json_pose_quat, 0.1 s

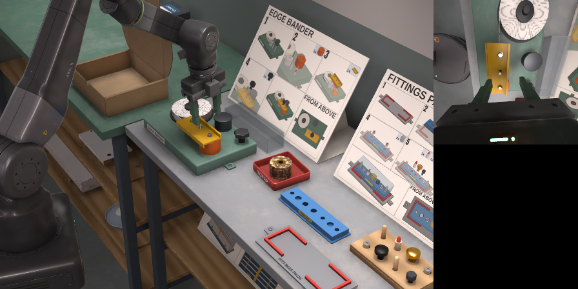R 551 281 120, 5 2 -100, 91 40 6, 60. Base. Camera 150 -1275 1095, 22 80 -55, 96 -28 -2
{"arm": {"position": [0.551, 0.281, 0.120], "rotation": [0.016, 0.546, 0.837, 0.025], "gripper": 0.060}, "base": [0.000, 0.000, 0.000]}

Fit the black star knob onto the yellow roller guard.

{"arm": {"position": [0.576, 0.273, 0.120], "rotation": [0.009, 0.486, 0.874, 0.017]}}
